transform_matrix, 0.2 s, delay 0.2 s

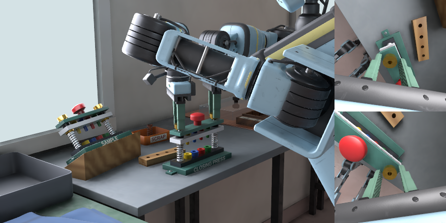R 458 -138 138, -1 2 -100, 66 -75 -2, 38. L 489 16 138, -1 -1 -100, 67 -74 0, 38. Base. Camera -260 1271 518, 52 -82 -23, -85 -53 -2
right matrix: 0.751 0.660 -0.006 0.458 0.660 -0.751 0.018 -0.138 0.007 -0.018 -1.000 0.138; gripper: 0.038
left matrix: 0.743 0.670 -0.009 0.489 0.669 -0.743 -0.011 0.016 -0.014 0.003 -1.000 0.138; gripper: 0.038
base: 0.000 0.000 0.000

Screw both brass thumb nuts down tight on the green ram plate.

right matrix: 0.983 0.182 -0.004 0.458 0.182 -0.983 0.014 -0.138 -0.001 -0.015 -1.000 0.137; gripper: 0.000
left matrix: 0.979 0.205 -0.014 0.489 0.205 -0.979 -0.005 0.016 -0.015 0.002 -1.000 0.138; gripper: 0.000
